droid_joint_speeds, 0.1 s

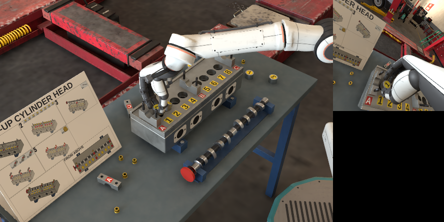R joints -6 37 61 -48 78 40, 795 6 169, -8 10 -99, 65 -75 -13, 26, tips 22 41 176, 33 87 178, 9 89 178, -15 61 79, -31 59 72. Torso joints 416. Base. Camera 691 1104 1178, 5 -73 -68, -100 -7 0

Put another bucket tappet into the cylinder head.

[-0.01, 0.03, 0.01, 0.00, -0.03, 0.04, 0.91, 0.000, 0.000, 0.000, 0.000, 0.000, 0.000, 0.000, 0.000, 0.000, 0.000, 0.000, 0.000, 0.000, 0.000, 0.000, 0.000, 0.000, 0.000, 0.00]
